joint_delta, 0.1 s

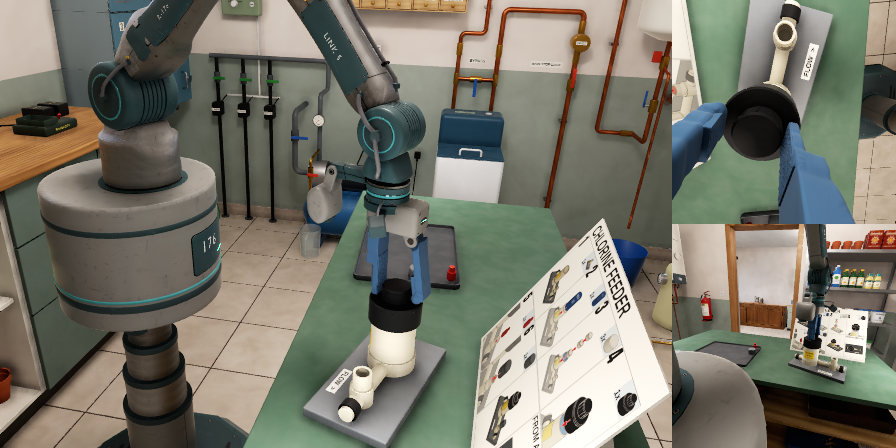R joints 24 40 102 1 38 -91, 541 -227 956, 1 1 -100, -91 40 -1, 57. Torso joints 262. Camera 576 -982 1386, -13 91 -40, 99 16 3

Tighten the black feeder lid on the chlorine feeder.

R502504493494504413500
